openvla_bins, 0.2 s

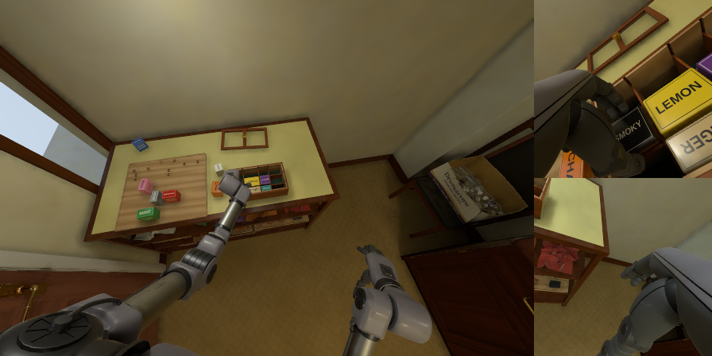R 318 301 610, 0 47 88, 34 -83 45, 96, tips 15 -12 123, 26 105 124, 5 106 125, -16 106 122, -40 102 103. L -156 28 954, 0 47 88, 16 87 -46, 59, tips 15 -9 124, 24 -84 125, 5 -84 125, -12 -41 60, -27 -39 54. Base. Camera 1783, 0 -47 -88

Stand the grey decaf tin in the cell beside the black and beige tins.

128 128 128 128 128 128 255 128 128 128 128 128 128 128 128 128 128 128 128 128 128 128 115 121 111 128 128 128 172 128 132 128 128 124 128 128 124 128 128 128 130 128 129 131 128 128 128
